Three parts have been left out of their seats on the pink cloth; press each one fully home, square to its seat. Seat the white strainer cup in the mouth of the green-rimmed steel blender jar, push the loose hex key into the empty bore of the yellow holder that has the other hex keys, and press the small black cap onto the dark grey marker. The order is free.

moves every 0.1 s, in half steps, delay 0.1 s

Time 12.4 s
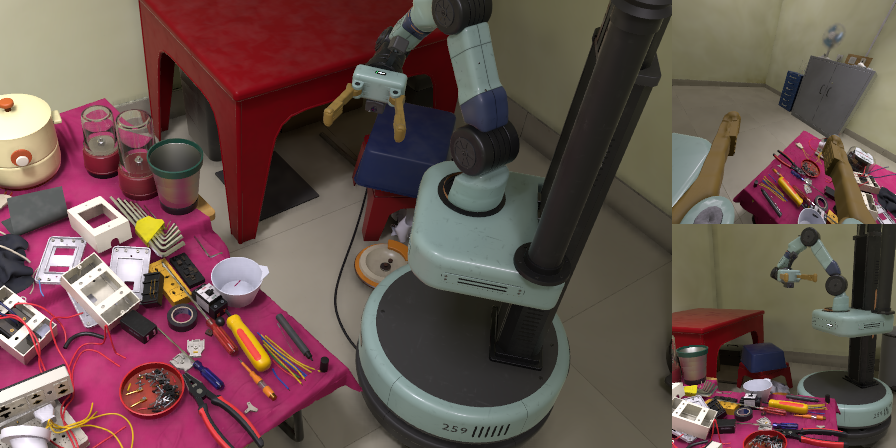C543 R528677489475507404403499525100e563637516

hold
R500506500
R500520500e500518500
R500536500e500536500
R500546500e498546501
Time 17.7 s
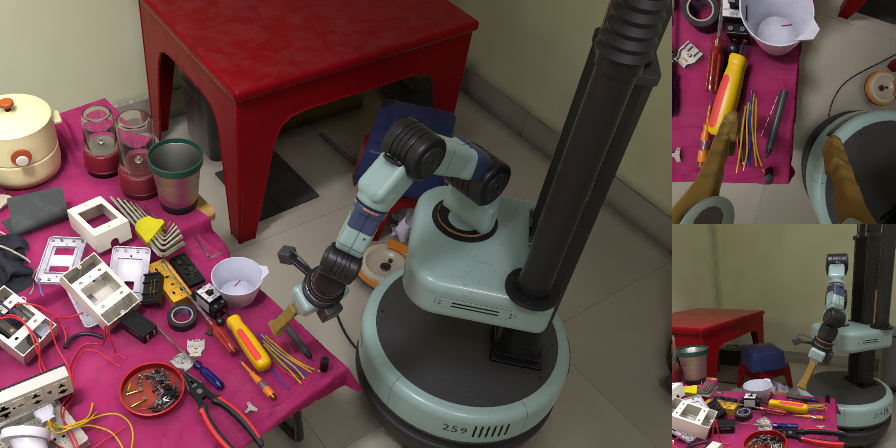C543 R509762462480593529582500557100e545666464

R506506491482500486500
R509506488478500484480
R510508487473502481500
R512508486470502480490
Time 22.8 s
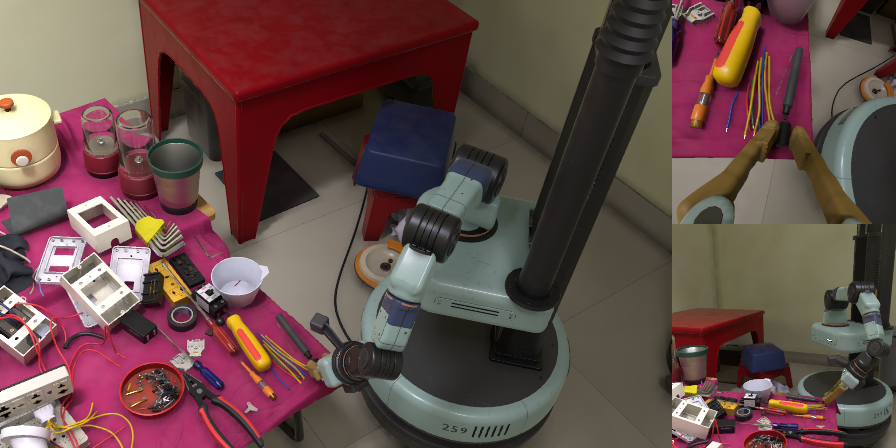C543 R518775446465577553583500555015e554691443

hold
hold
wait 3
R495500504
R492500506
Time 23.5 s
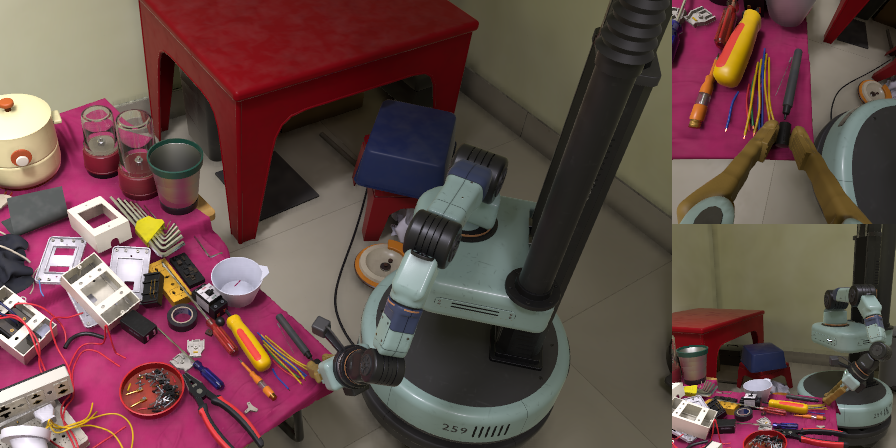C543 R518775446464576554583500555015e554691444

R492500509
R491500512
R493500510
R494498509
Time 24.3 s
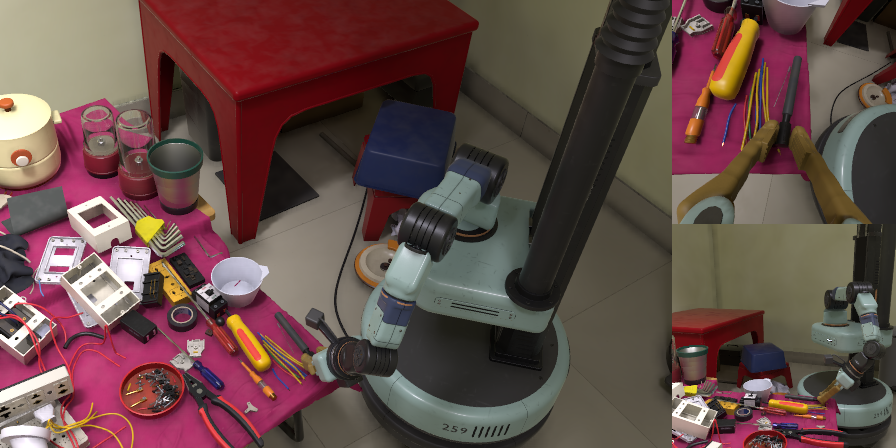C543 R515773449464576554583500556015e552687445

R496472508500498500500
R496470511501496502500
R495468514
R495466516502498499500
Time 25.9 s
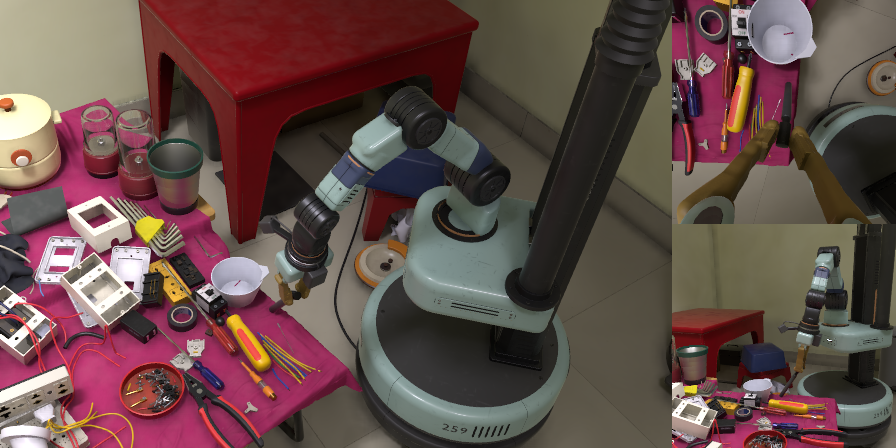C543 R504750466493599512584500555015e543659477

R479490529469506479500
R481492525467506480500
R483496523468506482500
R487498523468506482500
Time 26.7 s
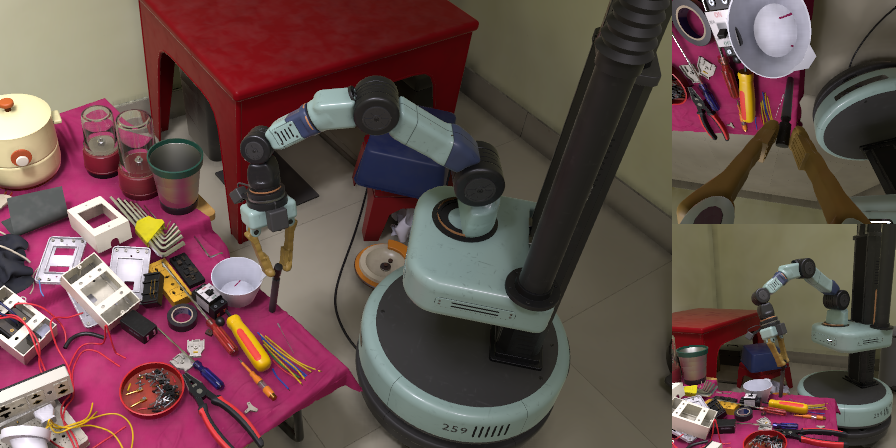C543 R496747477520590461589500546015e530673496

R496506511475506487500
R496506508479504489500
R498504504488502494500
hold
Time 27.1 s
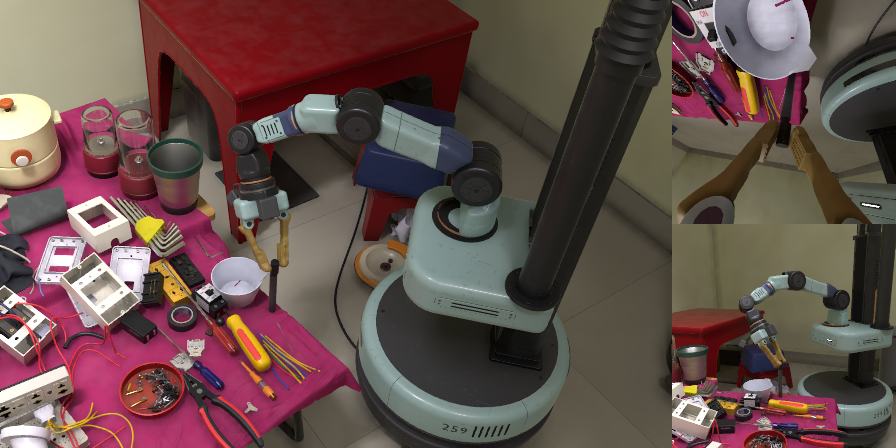C543 R496748479525582448590500544015e527681501

hold
hold
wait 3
R500504500
R500510497
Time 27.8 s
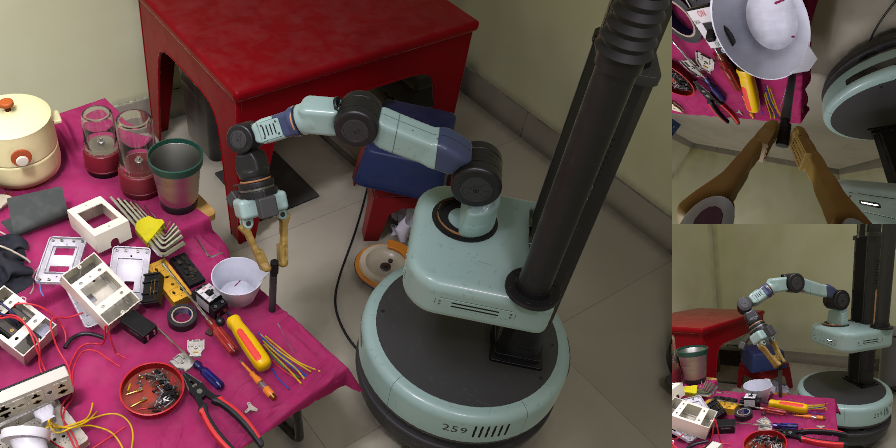C543 R496749479525581448590500544015e527681501

R500510497
R500508500
R500512500
R500512500
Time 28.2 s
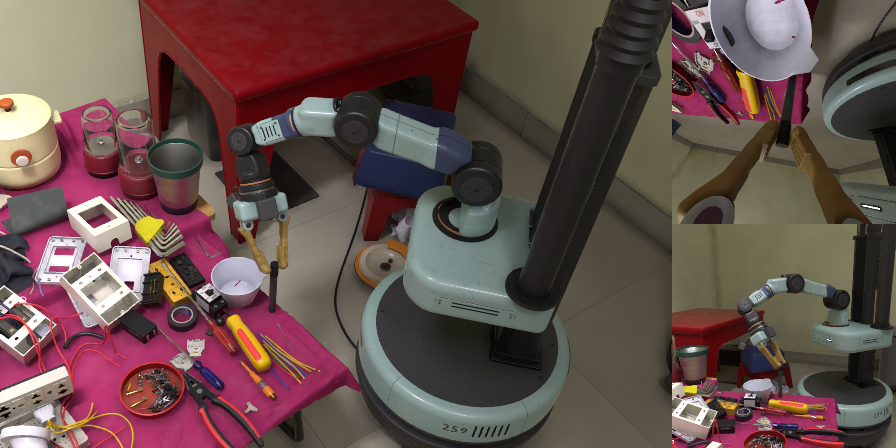C543 R495750478525581447590501543015e527682501

R502512499
hold
hold
R503504498503500500500
R504496495506500501500
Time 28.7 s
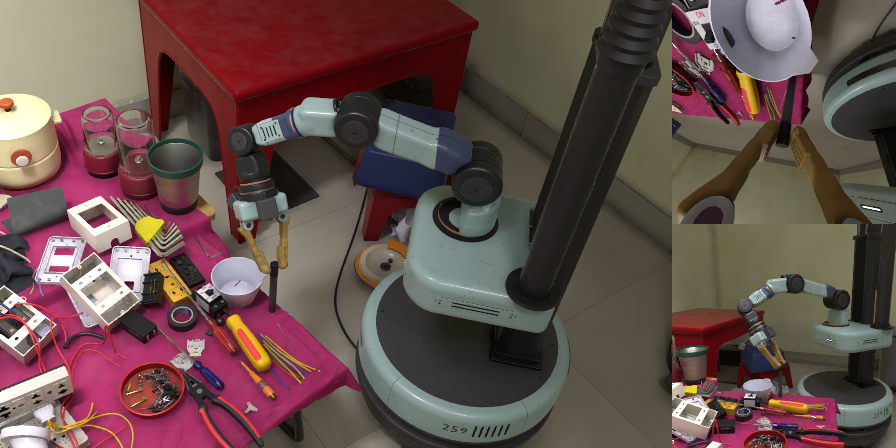C543 R496750478525581447590501543015e527681501

R508490484514498505500
R512488476522496509500
R517490469528494514500
R520496467531494517500
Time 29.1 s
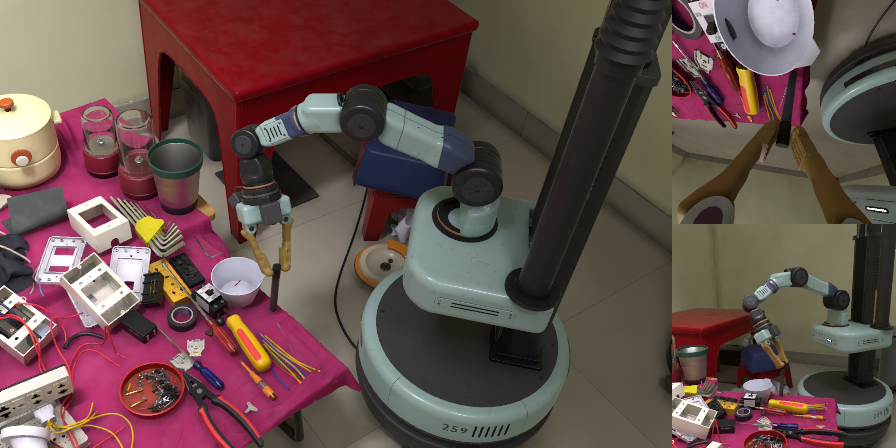C543 R497748475522588458589500545015e531671494

R522502466532494518500
R520508467533494517500
R520512467533494517500
R521514469532496518500
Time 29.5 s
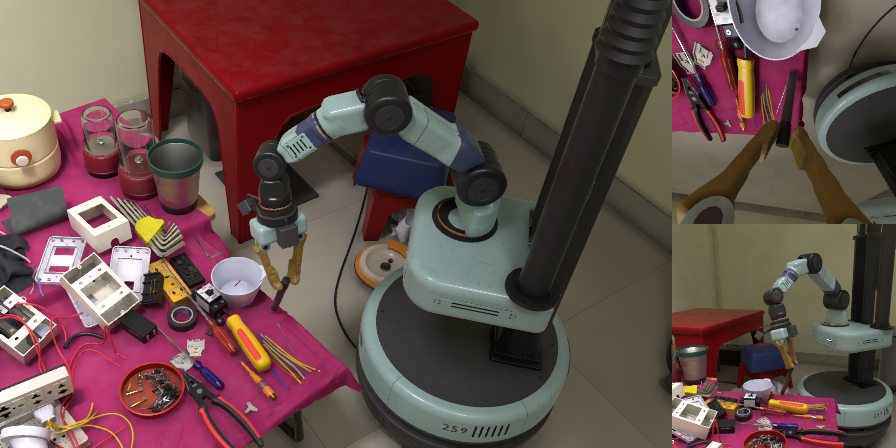C543 R502749467511598482587500549015e538662484

R521516471532496518500
R519516473532494518500
R521520474532494518500
R521522474530496520500
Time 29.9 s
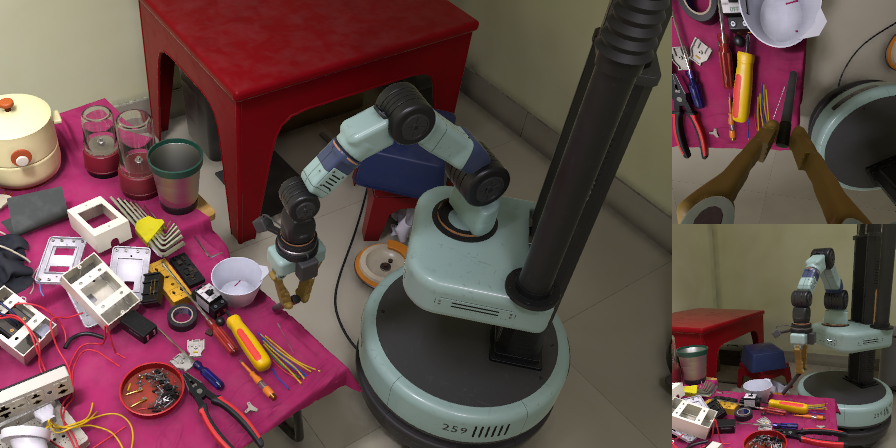C543 R506752461497600506585499553015e543661473

R520524477530496520500
R519526478531494521500
R518528481531494521500
R517530482530496523500
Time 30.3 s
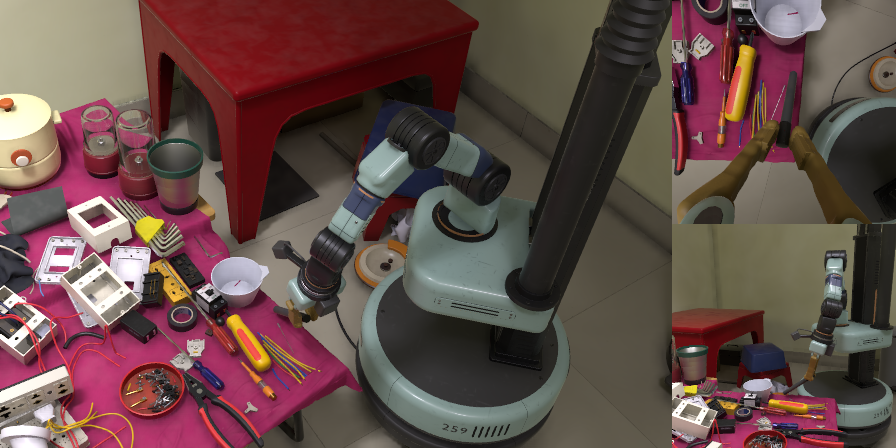C543 R510758456481594529583499556015e547666461

R515534486529496521500
R513536487529496521500
R514538489530494523500
R513542490530494523500
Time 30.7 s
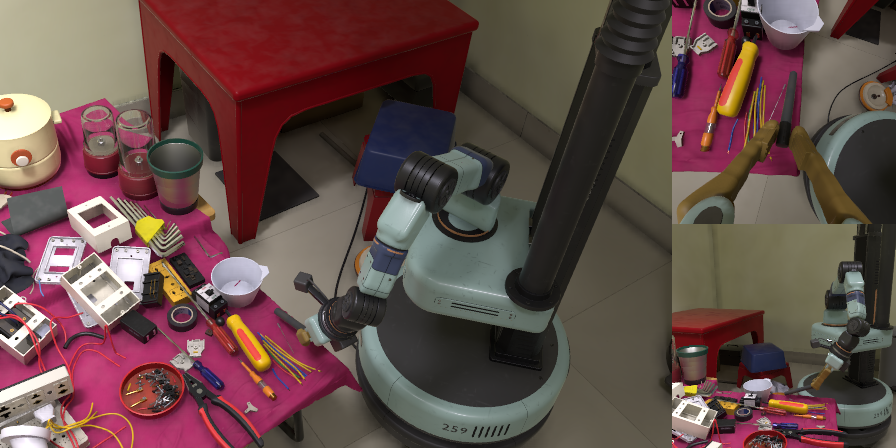C543 R513765453466581547581500559015e551678449

R511540494526496521500
R509536496522496516500
R506528498517496512500
R504520499512498509511
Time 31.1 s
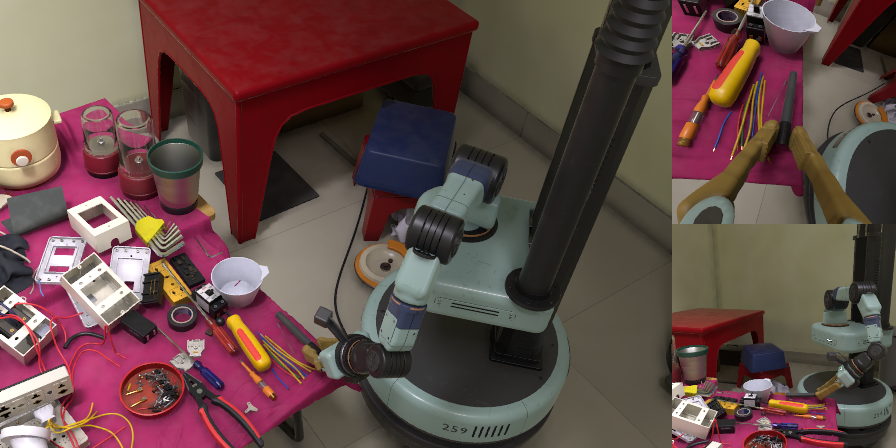C543 R516773452453565560579499562015e556694442

hold
hold
hold
hold
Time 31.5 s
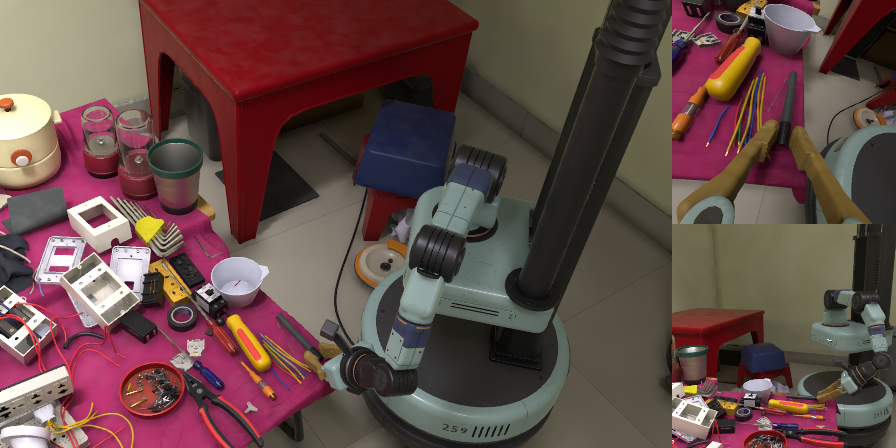C543 R516775452451561562578499562026e556697442

hold
hold
hold
R498484501
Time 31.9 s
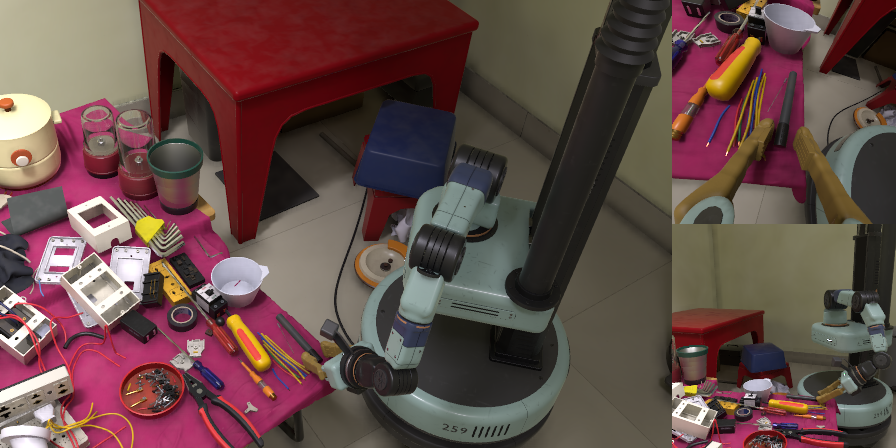C543 R516775452451562562578499562026e556696442

R496464505500498500500
R485446514500494500500
R471440525499488498503
R455440537495482496503
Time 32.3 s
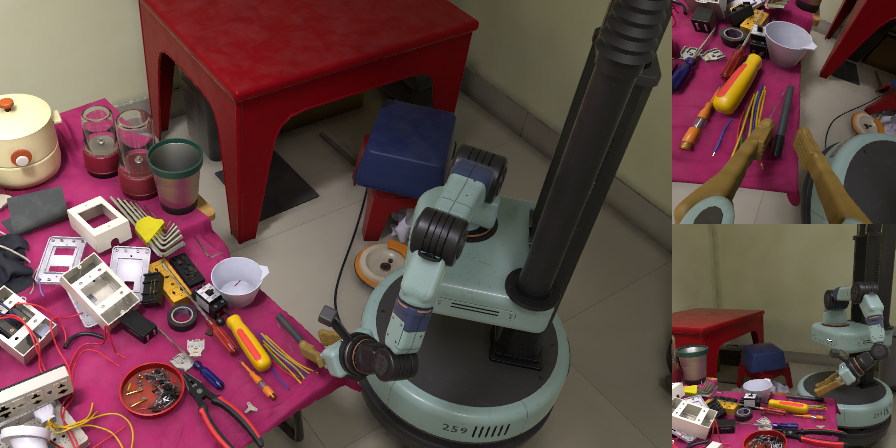C543 R513765455449563559575499566026e555685444

R444444545494474495500
R437452553495470494500
R434460555495468494500
R435468560496466495500
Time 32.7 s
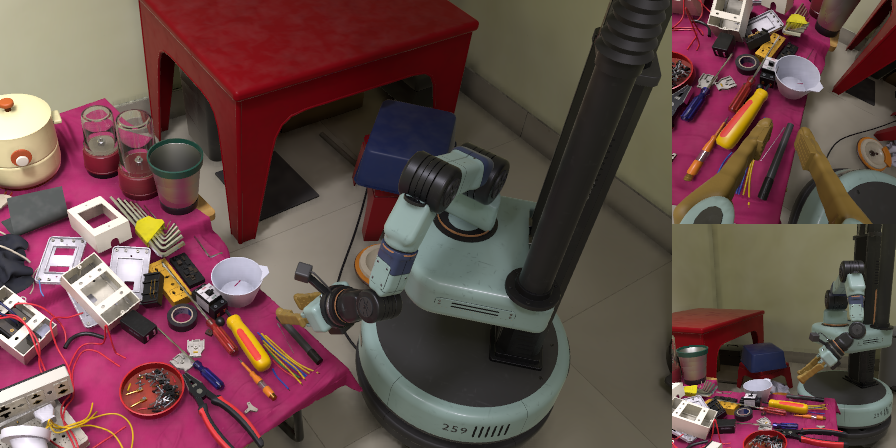C543 R500755465442568544560500580029e549669457

R436476564498466497500
R437484566499466498500
R440488566500466500500
R451492555501472502500
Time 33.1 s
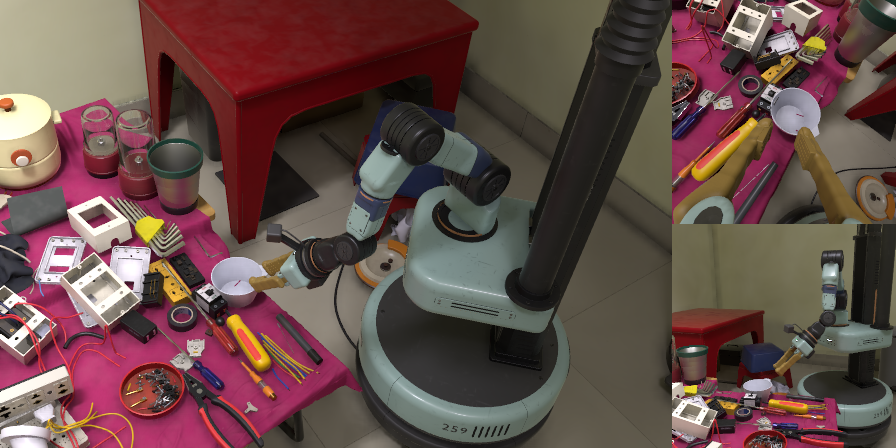C543 R487751479434570528539500592029e543662472

R462496542501478502500
R472496529500484500500
R481496522498490501500
R491498512
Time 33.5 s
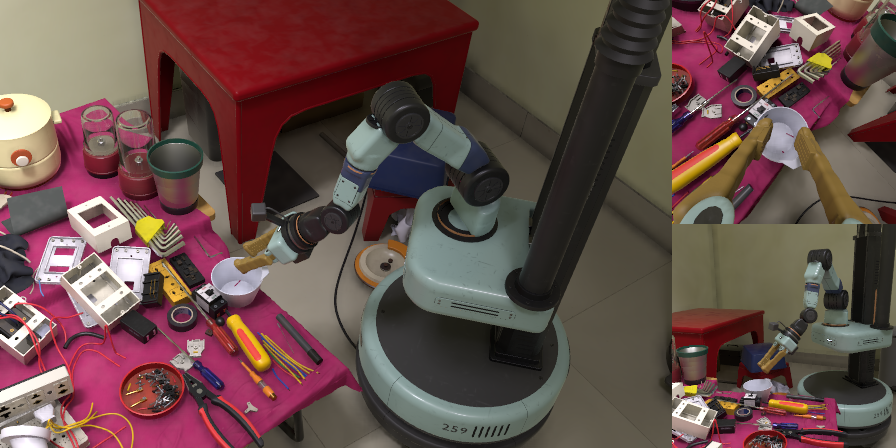C543 R481750486432570519527500596029e540661480

hold
R498500501
hold
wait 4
R494516502501500502500
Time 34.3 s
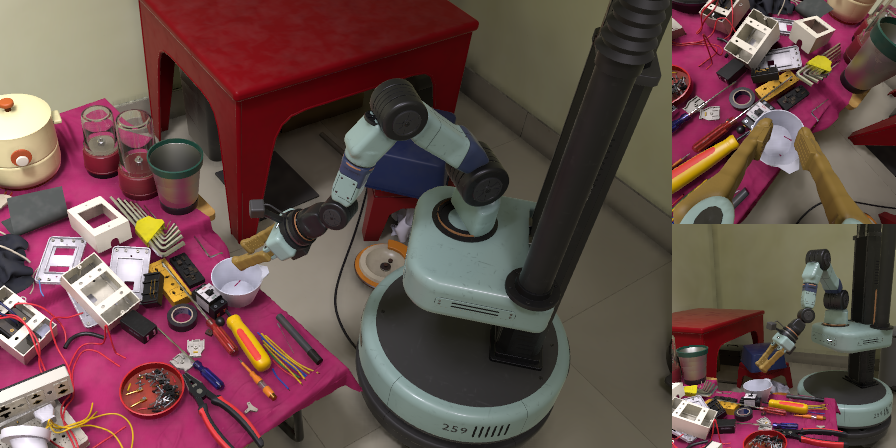C543 R480750486431570519527501596029e540661481

R488534504502500503500
R482554506502500506500
R480562507502500506500
R486558505
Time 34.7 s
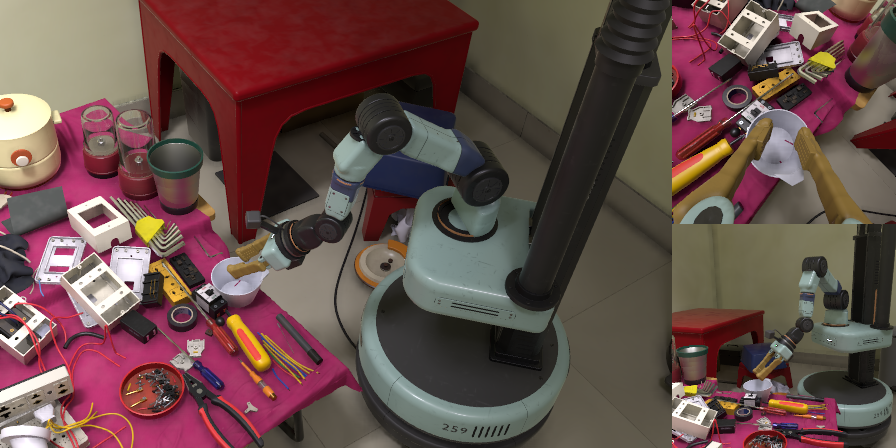C543 R477760488429567520527500596029e533671480

R492546503
R494532502
R496522501498500501517
R498512501
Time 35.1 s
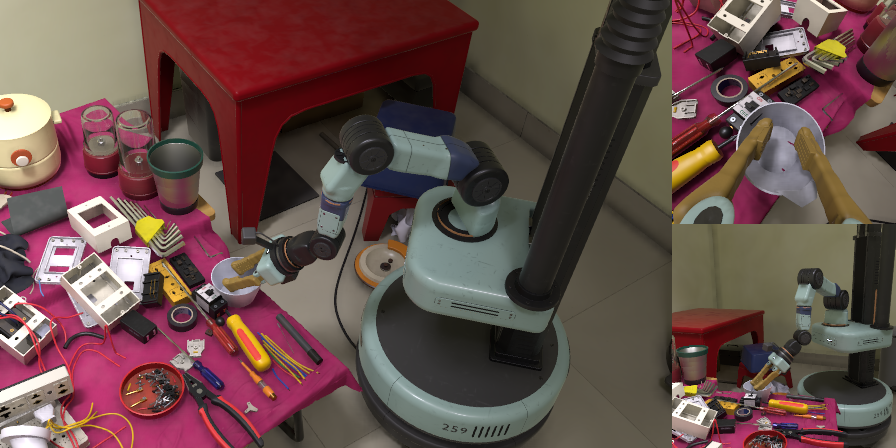C543 R475768488428567520527500596029e529679479

hold
hold
hold
hold
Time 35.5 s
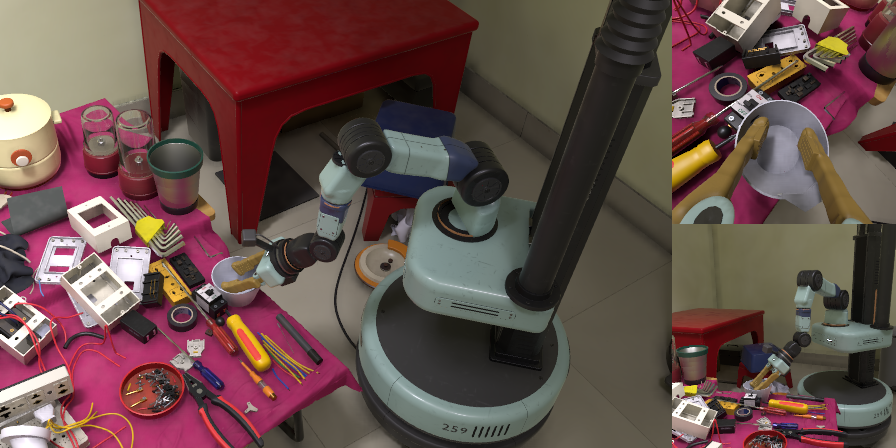C543 R475768488428567520527500596042e529679479

hold
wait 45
R501480502
R501460502
R500442507
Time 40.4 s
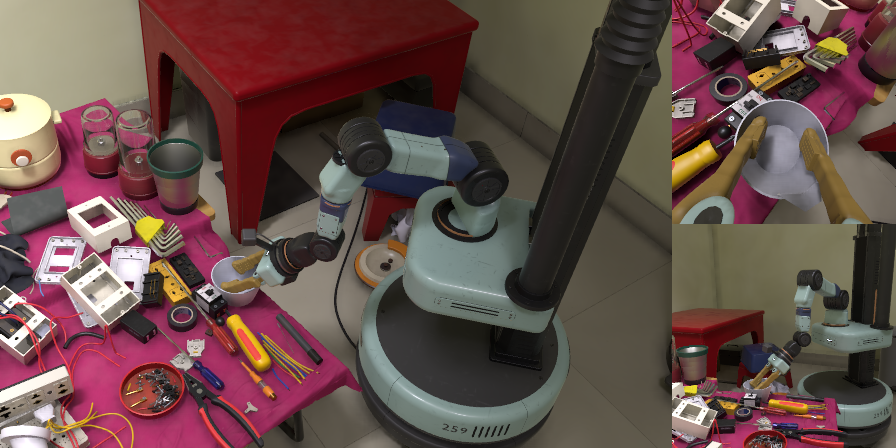C543 R476765488428567520527501596042e530675480

R497428512
R489416521500504500500
R482412532500508500500
R472416542500512500500
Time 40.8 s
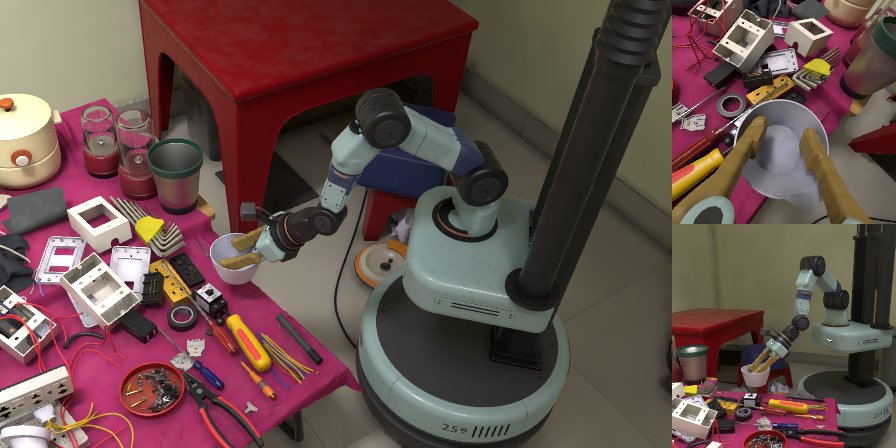C543 R474750492429567521529501596042e538662484

R465420550501514502500
R460426556501514502500
R459434562503514500500
R452450569502514499500
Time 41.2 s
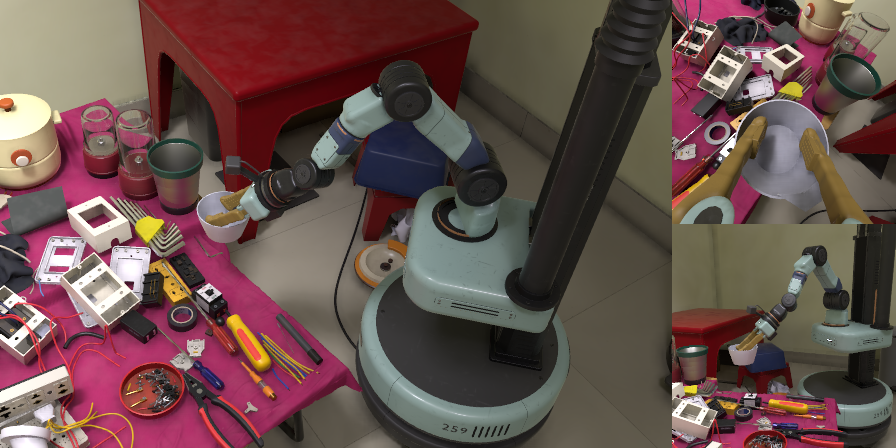C543 R467733503431567527538501593042e543657490

R450466576500514500500
R446482581501512502500
R448492583503512500500
R455498570503510500500
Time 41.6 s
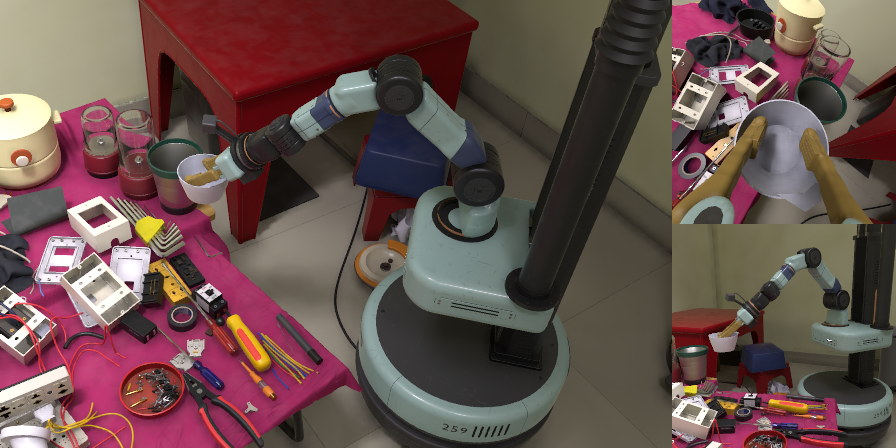C543 R456727519434567534546501589042e538662496

R466500554500508500500
R476500538
R485502527
R493502513
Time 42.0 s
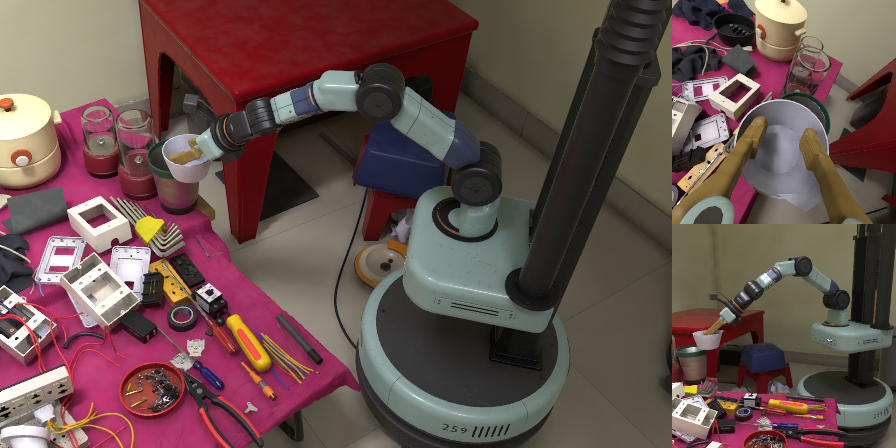C543 R449727530435567536550501587042e534668500

hold
hold
hold
hold
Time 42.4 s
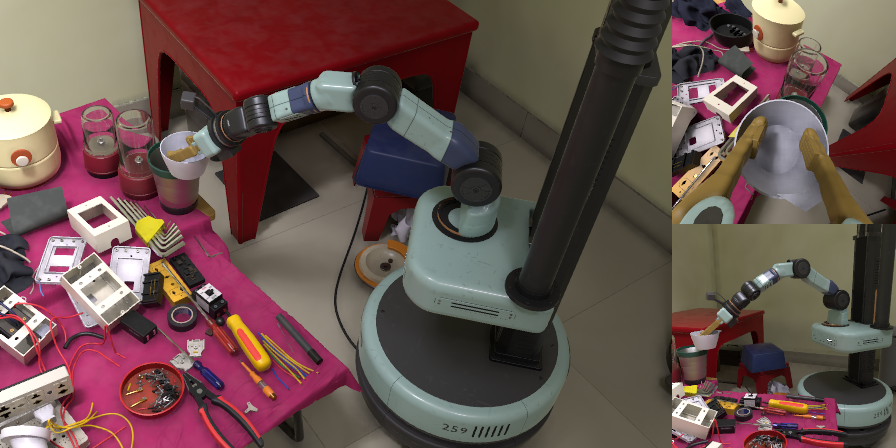C543 R449727530435567537550501587042e533668500

hold
R491500514
R482500529
R474504542500502500500
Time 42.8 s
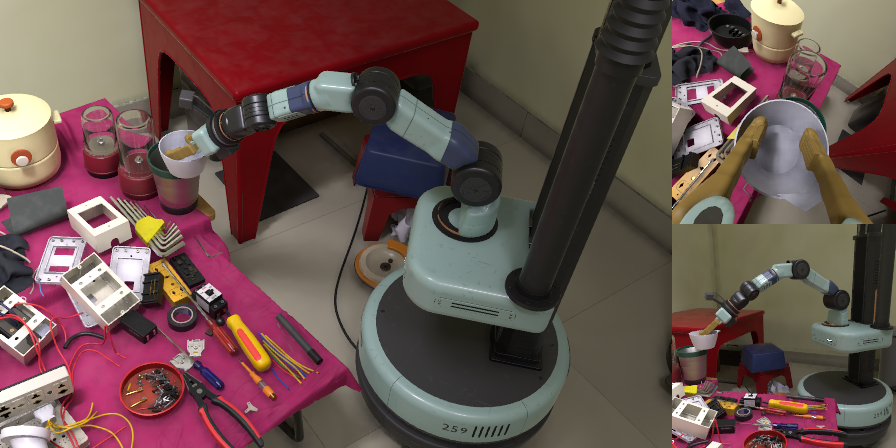C543 R447727533436567537550501587042e532671502

R470508546
R473520541
R479530531
R487536520
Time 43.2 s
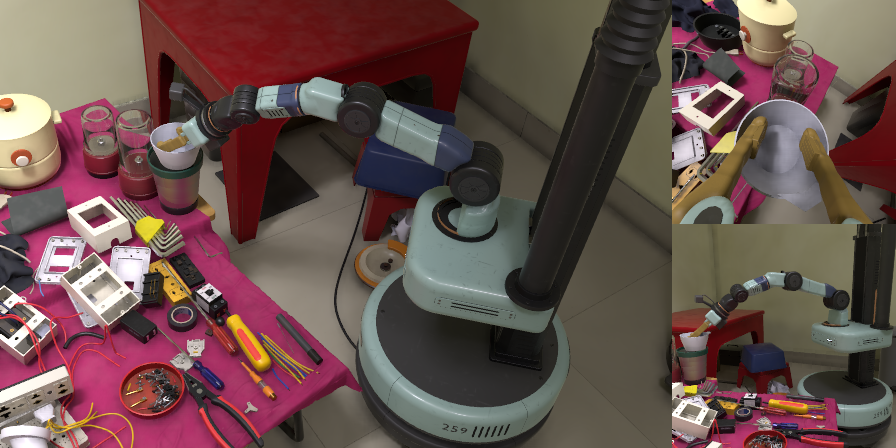C543 R442731541436567537551501586042e528683506

R493536510
R498532504
R500528500
R500520500
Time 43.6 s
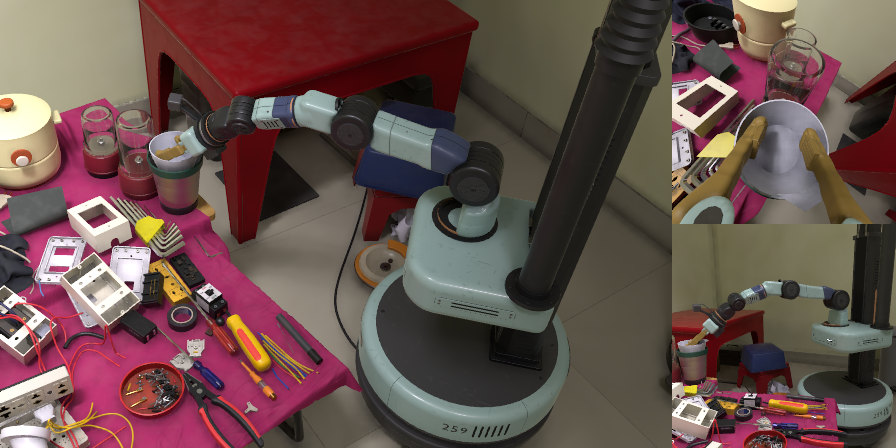C543 R441738543436567537551500586042e527688507

R500514500
R500510500
R500508500
R500510500
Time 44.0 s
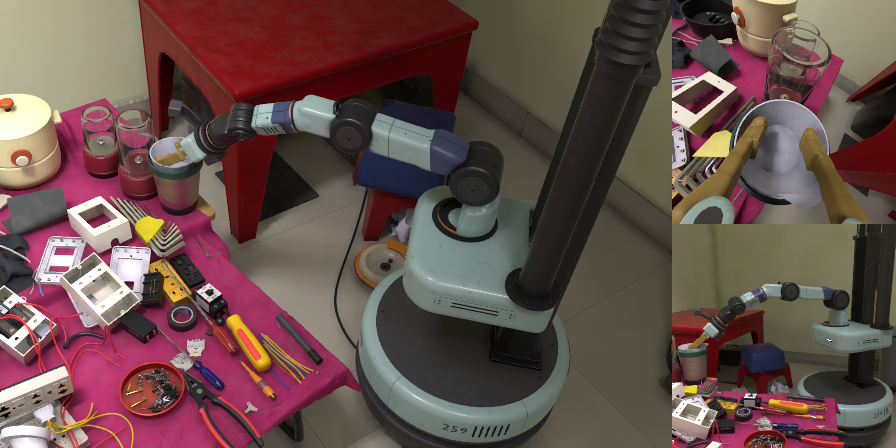C543 R441740543436567537551500586042e526689507

R500514500500500500500
R500518500
R500522500
hold
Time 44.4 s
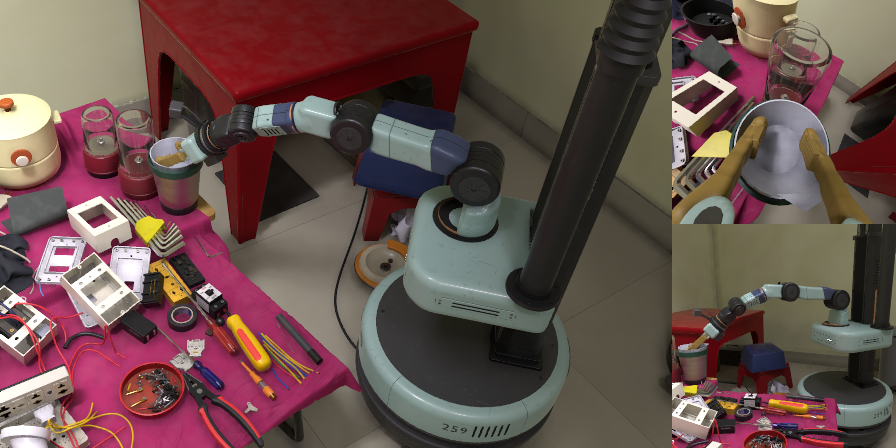C543 R441741543435566538550500586042e526690507

hold
hold
R500510500
R500500500499500498490
R500498500499500498490
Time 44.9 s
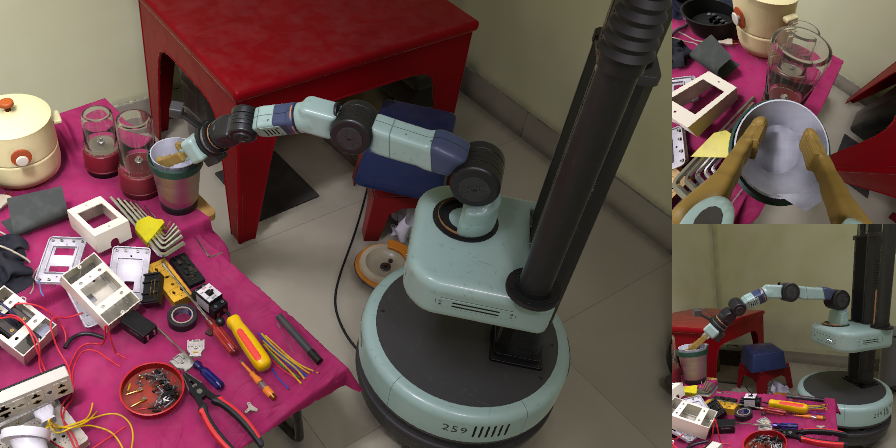C543 R441741543436567538550500586042e526689507

R500498500500500500490
hold
hold
R500500500
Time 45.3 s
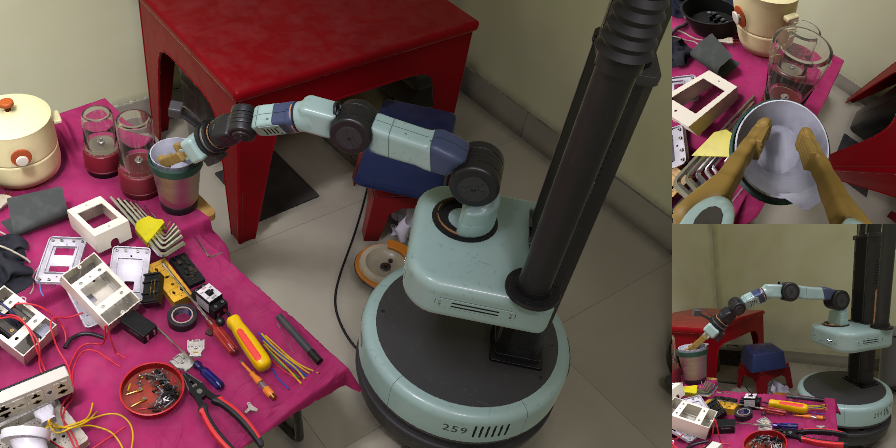C543 R441740543436567537550500586032e526689507

hold
hold
R500500500500500500497
hold
hold
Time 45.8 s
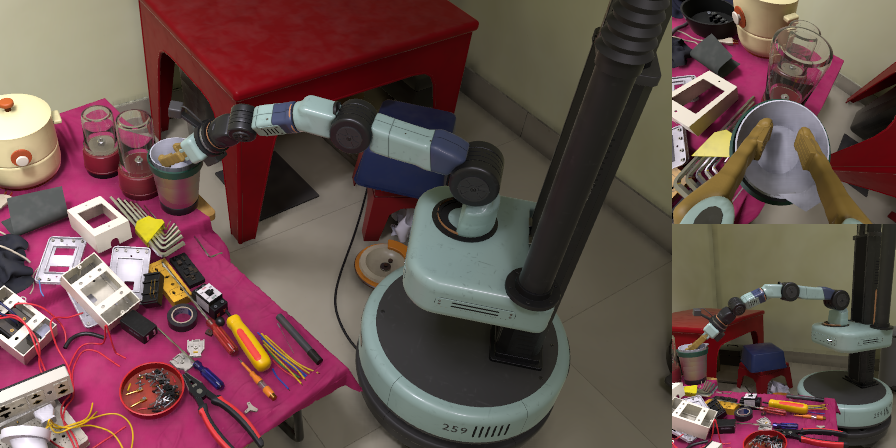C543 R441740543436567538550500586029e526689507

R502484499
R505466496
R513452490
R517448487
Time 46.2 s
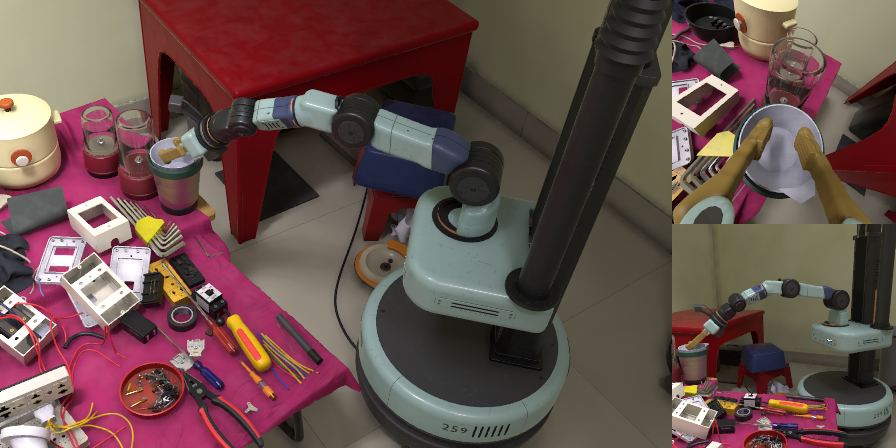C543 R442734542436567538550500586029e528683506

R520464480500496497500
R521486474504490495500
R518496474509484496500
R518498474513478497500
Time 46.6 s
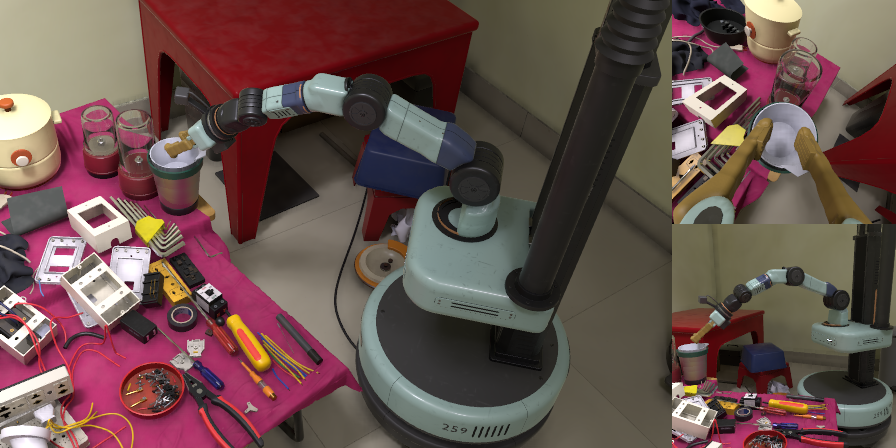C543 R446729537435567535544496590029e531673504

R518498471513470500500
R520500467511466501500
R520502464507464502500
R521502461502462503500
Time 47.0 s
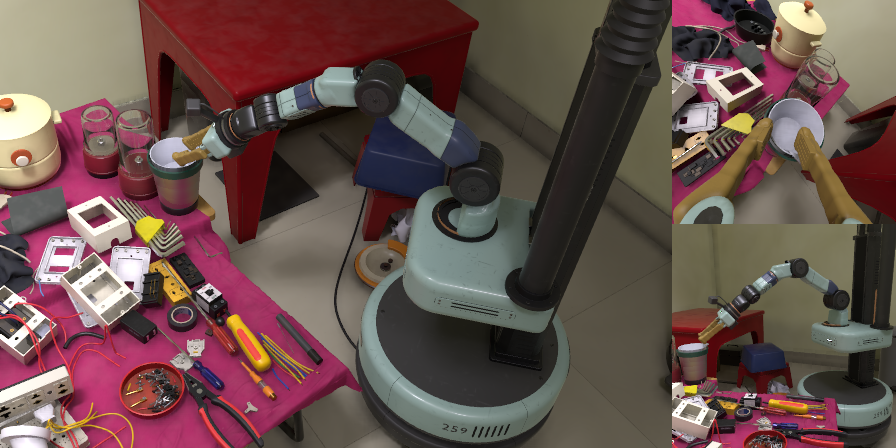C543 R450729530427564524522489597029e536666504

R520504460497462502500
R518508461494462499518
R517512459493462498500
R516512462492462499539
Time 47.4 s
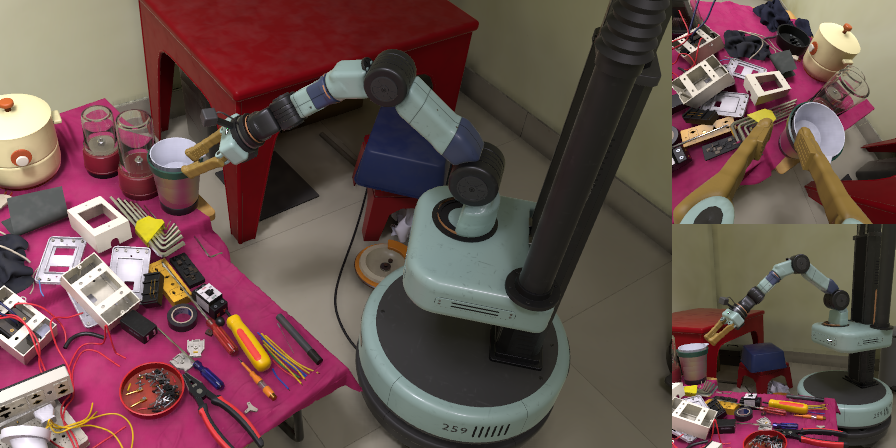C543 R453730522423563502495491599029e539664506

R515514463492464496500
R513514465492464493540
R512514466494462492538
R511514469497464492528
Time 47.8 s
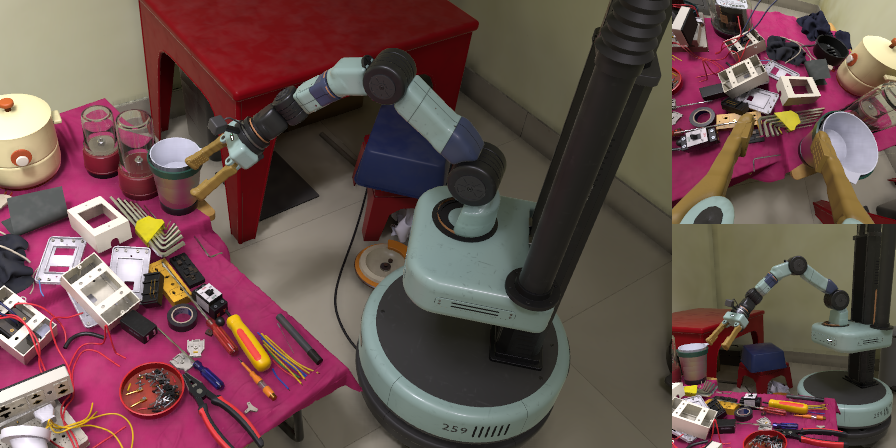C543 R456733514428565478469497595085e538666510

R509514476500470493500
R508510481500478493500
R506508485501484494500
R505506486499490496500
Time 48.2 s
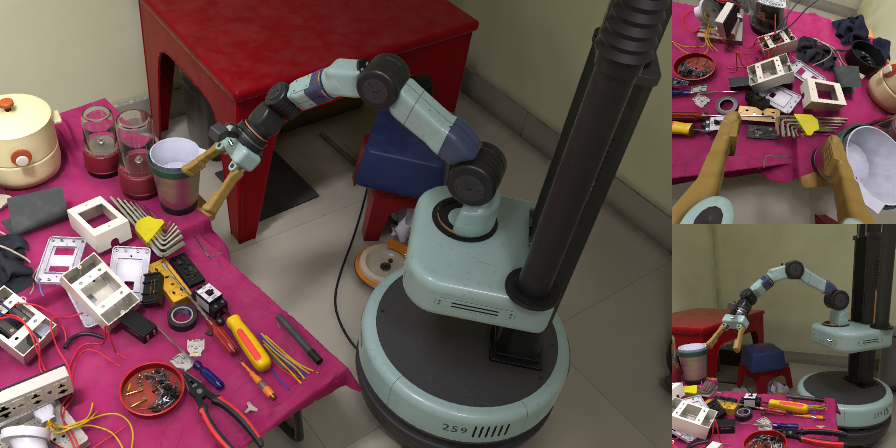C543 R458735510436569466452499588099e536670511

R503504490
R502502496500498500500
hold
hold
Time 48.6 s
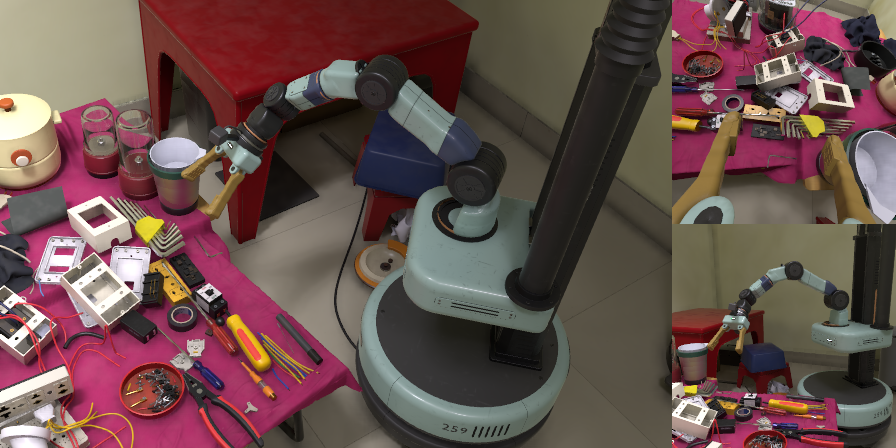C543 R458736509437569464450500587099e536670511

hold
R498508501e500510500
R498522501e500524500
R500538500e500536500
R500548500e497544500
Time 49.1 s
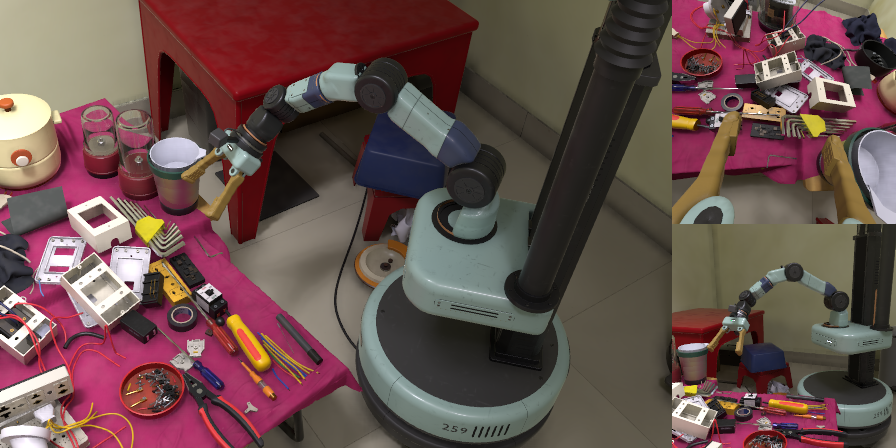C543 R458739509437569464450500587099e536674511

R500550500e497546500
R500546500e500544500
R500542500e502542499
R500542500e500542500
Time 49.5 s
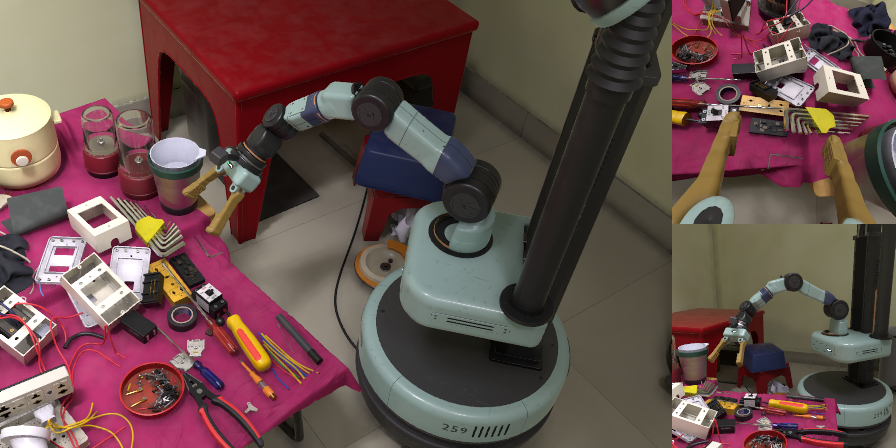C543 R458749509437569464450500587099e535684512

R500542500e500540500
R500538500e500538500
R500538500e502538499
R500534500e502538499
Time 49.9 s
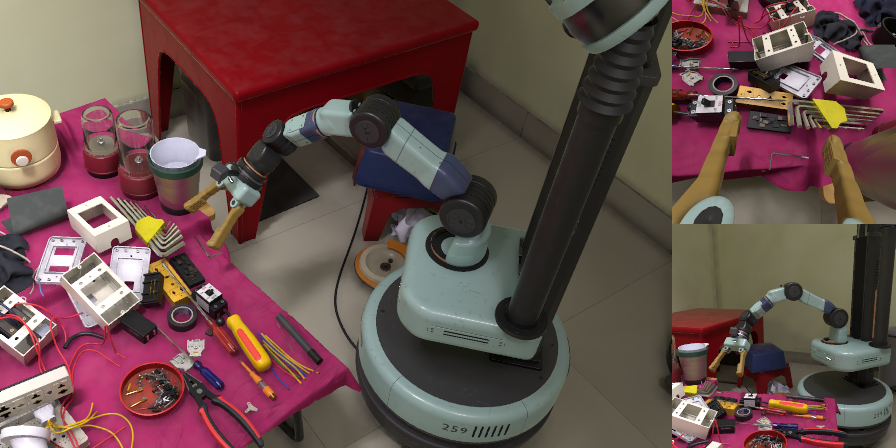C543 R458758509437569464450500587099e535692512

R500522500e503530498
R500508500
hold
hold
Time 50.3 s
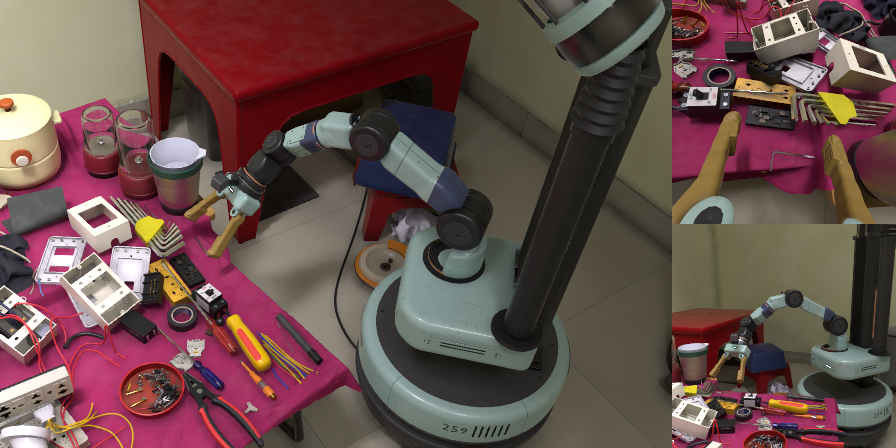C543 R458762509437569464450500587099e536696511

hold
hold
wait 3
R500514497502496499463
R499530496502490499460
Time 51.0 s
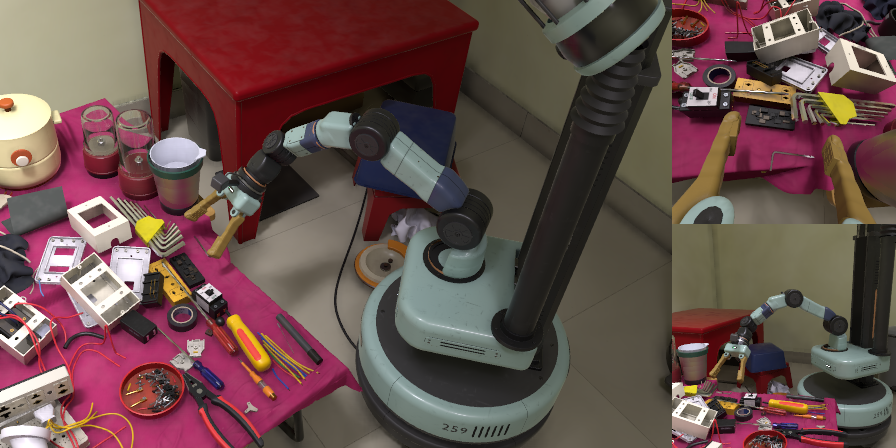C543 R458762509437569464450500587099e535697511

R497548492500486497460
R498556494500486497460
R499546496502490499500
R500530500502496499460
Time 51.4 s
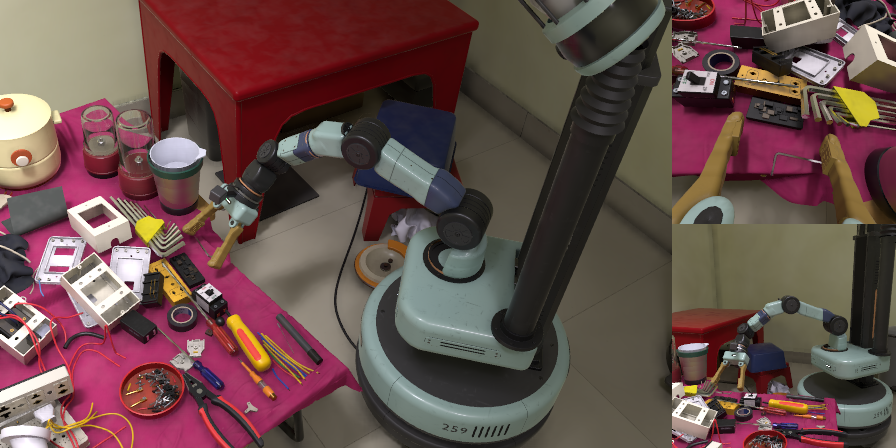C543 R458772507442571459442500582070e532705513

R500518500500500500460
R502512499500500500460
R505504504500500500460
R510504507
